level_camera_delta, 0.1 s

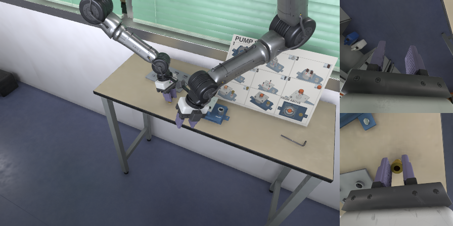R 3 760 821, 23 96 -18, -63 0 -78, 24. L 55 649 565, -27 96 -3, 93 27 26, 42. Base. Camera 798, 0 73 69, 100 0 0

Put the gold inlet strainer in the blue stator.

R500493500500500500476
